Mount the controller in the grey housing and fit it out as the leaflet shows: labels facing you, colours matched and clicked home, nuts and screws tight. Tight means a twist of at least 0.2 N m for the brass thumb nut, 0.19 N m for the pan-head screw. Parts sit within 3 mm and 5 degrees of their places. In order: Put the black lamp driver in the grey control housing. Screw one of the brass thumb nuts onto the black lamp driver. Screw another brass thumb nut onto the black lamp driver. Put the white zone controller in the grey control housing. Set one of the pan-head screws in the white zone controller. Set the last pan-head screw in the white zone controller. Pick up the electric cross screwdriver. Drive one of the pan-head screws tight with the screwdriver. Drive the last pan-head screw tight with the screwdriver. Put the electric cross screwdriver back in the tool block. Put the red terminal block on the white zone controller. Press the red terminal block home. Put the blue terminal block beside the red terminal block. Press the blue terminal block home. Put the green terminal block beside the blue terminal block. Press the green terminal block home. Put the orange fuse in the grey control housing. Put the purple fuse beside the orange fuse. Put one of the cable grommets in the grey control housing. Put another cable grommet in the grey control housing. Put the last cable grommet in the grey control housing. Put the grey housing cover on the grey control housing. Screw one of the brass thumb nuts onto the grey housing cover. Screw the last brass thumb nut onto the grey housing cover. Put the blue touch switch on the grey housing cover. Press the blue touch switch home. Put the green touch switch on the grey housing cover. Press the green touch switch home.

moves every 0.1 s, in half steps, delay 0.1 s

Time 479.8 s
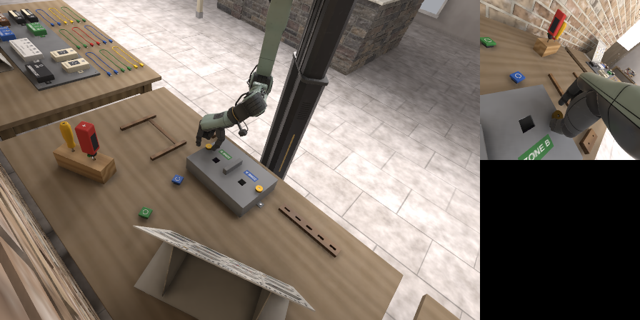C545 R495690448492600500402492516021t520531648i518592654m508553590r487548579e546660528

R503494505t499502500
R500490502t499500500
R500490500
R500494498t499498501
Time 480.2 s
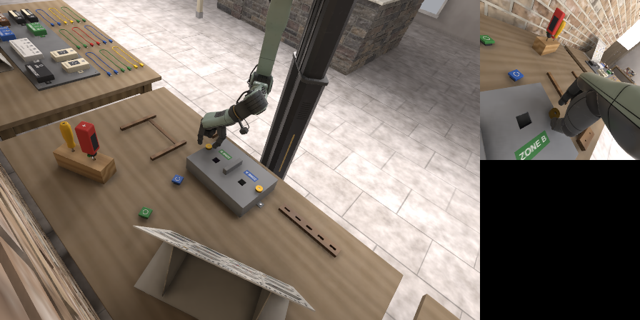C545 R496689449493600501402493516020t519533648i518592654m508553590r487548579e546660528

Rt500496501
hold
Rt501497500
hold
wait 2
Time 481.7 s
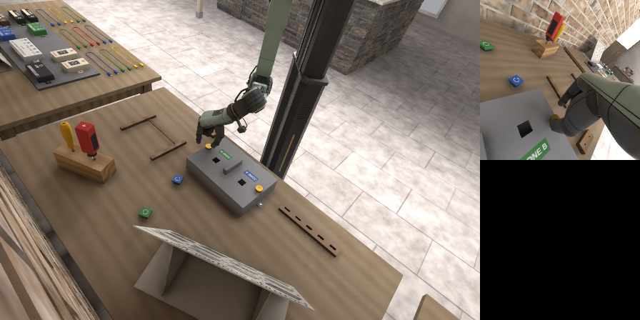C545 R493684445494600501402494518019t520532649i519588654m508552590r487548579e544660522

R438500409499516496500t500492500i499509499
R438504411497516496500i499506499
R444514420498514498500i500506498
R450524429498512498500t500499500i500505498
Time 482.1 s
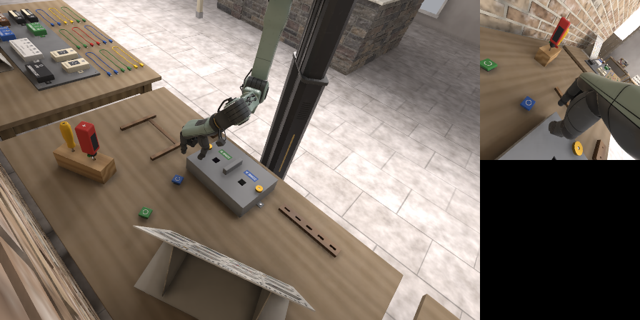C545 R480684426497600502405496530028t520524649i518590654m508552590r487548579e536652499

R464538446498508500500i500503498
R479546468498504500500i500499498
R491532488498502500500
R500512498
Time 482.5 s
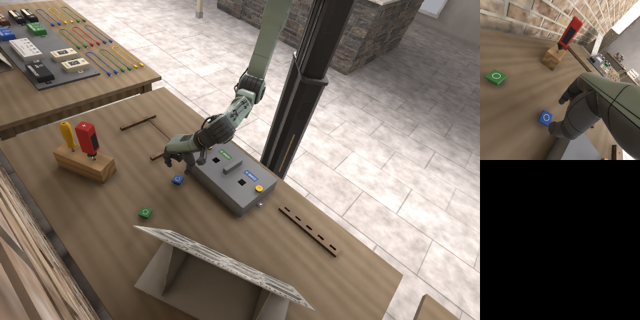C545 R472692414498600502407497537031t520523649i519593652m508552590r487548579e530645487

hold
hold
R500500500
hold
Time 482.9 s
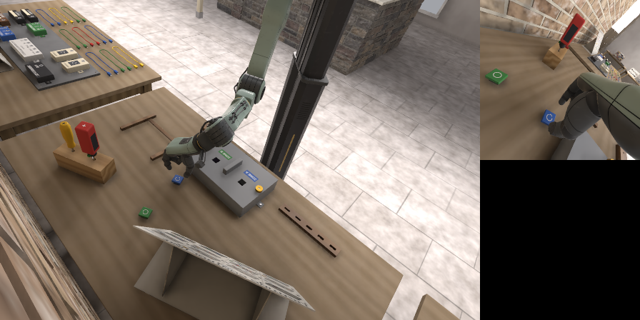C545 R472693414498600501407497537030t520523649i519591651m508552590r487548579e530645487

hold
R500518500
R500536500
R500540500
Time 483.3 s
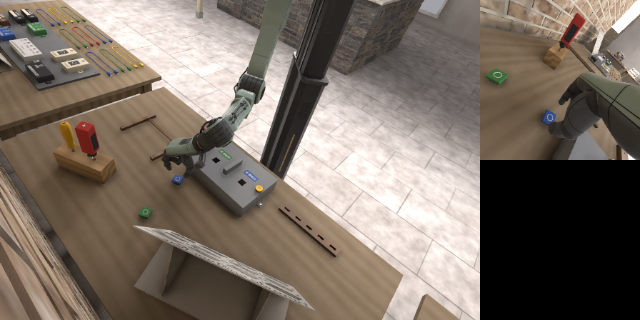C545 R471695413498600501407497537030t520523649i519591651m508552590r487548579e530645487

R500534500
R500526500
R500518500
R500508500
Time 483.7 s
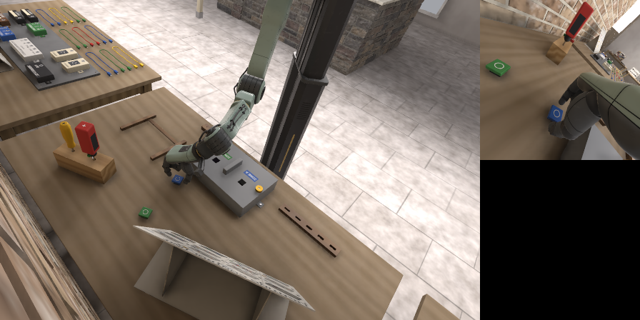C545 R471703413498600501407497537030t520523649i519591651m508552590r487548579e531645487

hold
hold
Rt500502500i500495500
R500500502t500505500i500492500
Ri500492500
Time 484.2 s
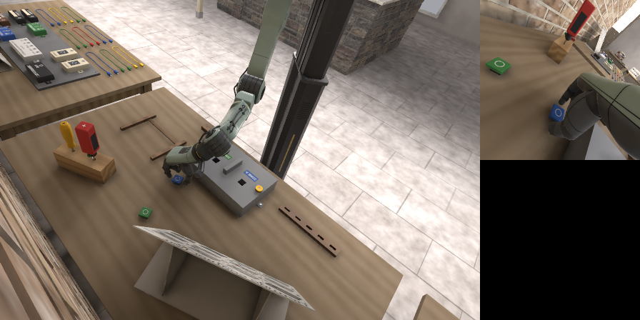C545 R471704413498600501407497537029t520523649i519591651m508552590r487548579e531645487

Rt500505500i501492500
Rt500504500i501492500
Rt500504500i501492500
Rt500501500i500497500
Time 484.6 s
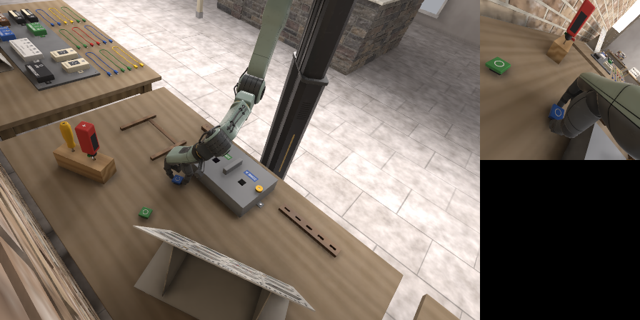C545 R471704414498600501407497537018t520529649i520581651m508552590r487548579e531645487

Rt500506498i501492498m500500499
Rt501511497i502488496m500500496r500500497
Rt501516496i502484495r500500496
Rm500500496
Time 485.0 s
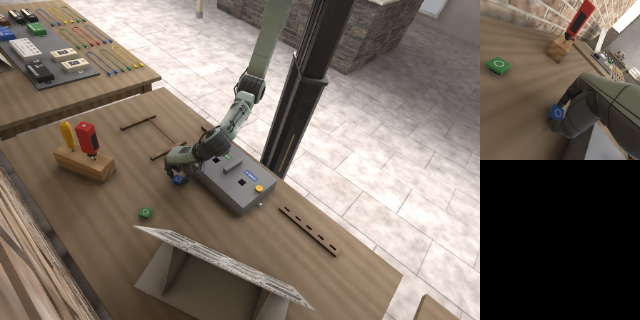C545 R471704414498600501407497537017t520529649i520577651m508552588r487548579e531645487

Ri502485496m500500496r500500497
Rm500500496r500500497
Rm500500496r500500497
Rm500500496r500501497
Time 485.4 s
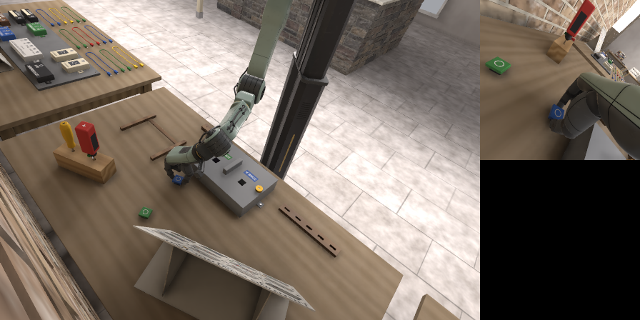C545 R471704414498600501407497537016t520529648i520577651m508553583r487548574e531645487

R500494500m500500496r500501497
R500466500
R504436497500496500500m500501497r500501497
R520420490500488500500
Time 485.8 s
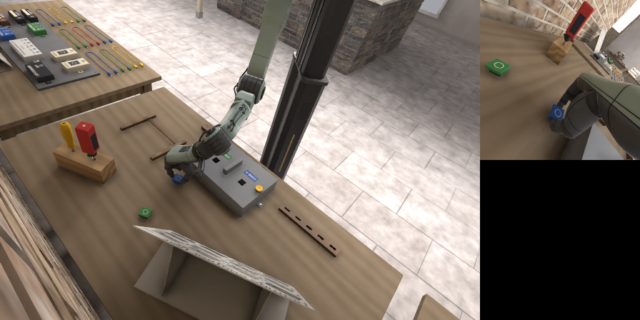C545 R471701413497600501407497537016t520529648i520577651m508553578r487549570e531645487

R537420484500480500500
R552442477502472498500t502515497m500501499r499502499
R559468471502466498500
R563486468500464500500
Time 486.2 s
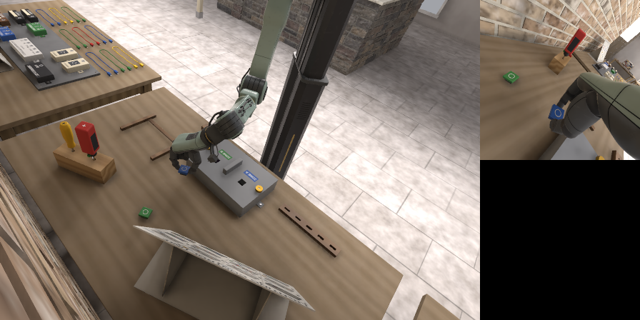C545 R479685410498600501403498523017t520529648i520577651m508554576r487551568e534646488

R563496468500464500500
R564500474500466500500
R563500481500466500500
R563500489500464498500
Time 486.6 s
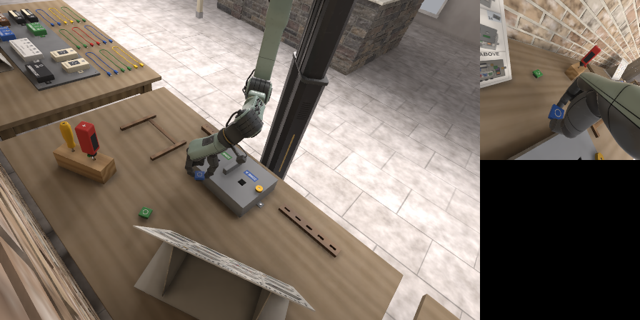C545 R493683403497600501400497496017t520529649i520577651m509555576r486552568e539648491

R563500499500464498500
R563498507498464500500
R564500515500464498500
R566502521500466498500
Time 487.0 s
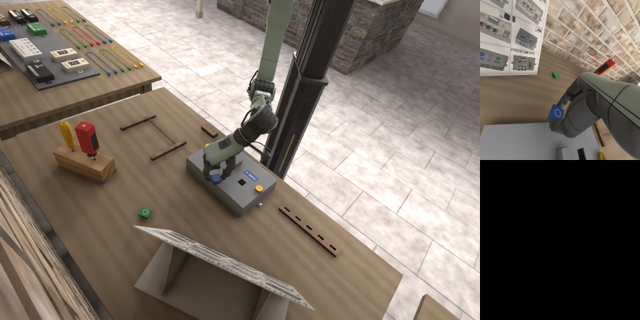C545 R507683402497600500405497468017t520529649i520577651m509555576r486552568e544652498

R564502523500466500500
R564504523500466500500
R560510522500468498500
R547516519500474498500
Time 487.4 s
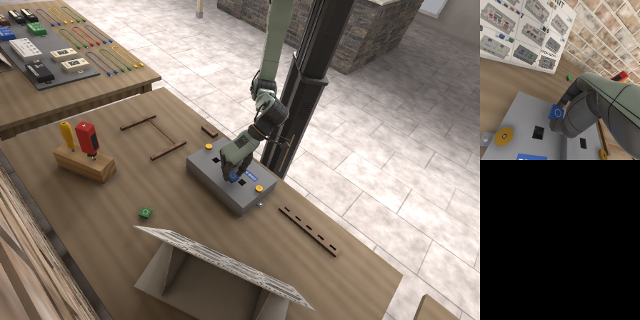C545 R522683406497600499417497444017t520529649i520577651m509555576r486552568e548656509

R533520513500482498500
R516514507500490500500
R504506501
hold
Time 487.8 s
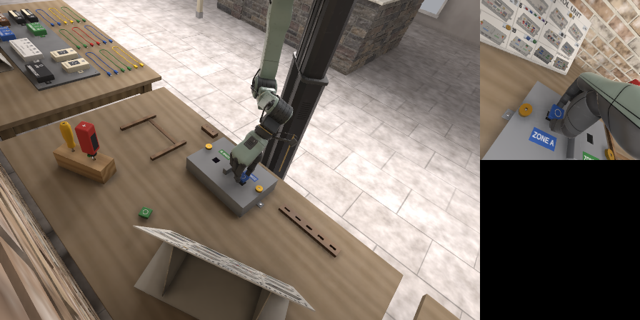C545 R529687409497600498426497432017t520529649i520577651m508555576r486552568e549658516

hold
hold
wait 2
R500502500
R500508500502498500500
